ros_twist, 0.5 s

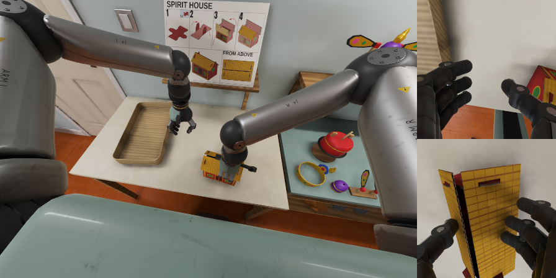R 391 -34 117, 23 -2 -97, -96 15 -23, 58, tips 0 -45 145, 23 45 147, 0 31 146, -23 25 144. L 509 199 192, -1 10 -99, 4 -99 -10, 37, tips 0 28 145, 23 -26 146, 0 -26 147, -23 -26 146. Base. Camera 125 12 702, 56 9 -82, 16 -99 0

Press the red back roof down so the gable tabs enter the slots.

right_twist: {linear: {x: -0.014, y: 0.004, z: -0.019}, angular: {x: 0.01, y: -0.01, z: 0.00}}
right_gripper: {position: 0.043}
right_thumb: {thumb_x: 0.000, thumb_y: 0.002, thumb_z: 0.000}
right_index: {index_x: 0.000, index_y: -0.002, index_z: 0.000}
right_middle: {middle_x: 0.000, middle_y: 0.000, middle_z: 0.000}
right_ring: {ring_x: 0.000, ring_y: -0.003, ring_z: 0.000}
left_twist: {linear: {x: 0.000, y: 0.000, z: 0.000}, angular: {x: 0.00, y: 0.00, z: 0.00}}
left_gripper: {position: 0.037}
left_thumb: {thumb_x: 0.000, thumb_y: 0.000, thumb_z: 0.000}
left_index: {index_x: 0.000, index_y: 0.000, index_z: 0.000}
left_middle: {middle_x: 0.000, middle_y: 0.000, middle_z: 0.000}
left_ring: {ring_x: 0.000, ring_y: 0.000, ring_z: 0.000}
cmd_vel: {linear: {x: 0.000, y: 0.000}, angular: {z: 0.000}}
